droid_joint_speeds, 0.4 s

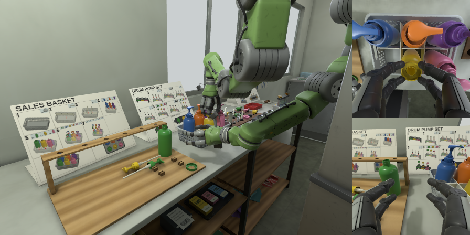R joints -76 -29 67 26 71 58 6, 382 205 949, 89 39 -24, 41 -91 0, 68, tips 19 -42 147, 18 42 147, -18 42 147, -18 -42 147. L joints -21 -1 52 57 127 138 -102, 502 34 990, 0 0 -100, 33 -94 0, 26, tips 19 21 146, 18 -21 146, -18 -21 146, -18 22 146. Torso joints 843. Base. Camera -284 589 1276, 86 -40 -31, -42 -91 0

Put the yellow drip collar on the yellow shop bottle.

[0.00, 0.00, 0.00, 0.00, 0.00, 0.00, 0.00, 0.46, 0.000, 0.000, 0.000, 0.000, 0.000, 0.000, 0.000, 0.000, 0.000, 0.000, 0.000, 0.000, 0.00, 0.01, -0.10, 0.04, 0.08, -0.12, 0.08, 0.91, 0.000, 0.000, 0.000, 0.000, 0.000, 0.000, 0.000, 0.000, 0.000, 0.000, 0.000, 0.000, 0.000, 0.000, 0.000, 0.000]
